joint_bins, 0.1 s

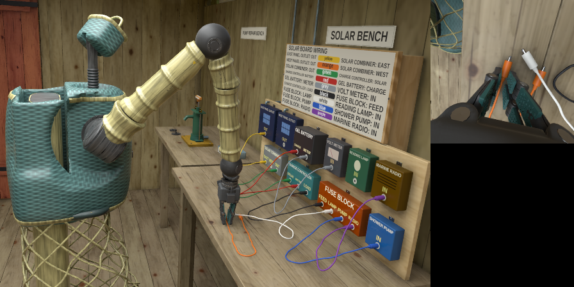R joints 143 19 -4 132 142 11 125, 531 -300 20, 2 9 -100, 98 -20 0, 14. Torso joints 654. Base. Camera -95 -1675 726, 36 90 -26, 93 -36 5

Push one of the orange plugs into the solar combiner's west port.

132 129 128 129 127 131 127 17 128 128 128 128
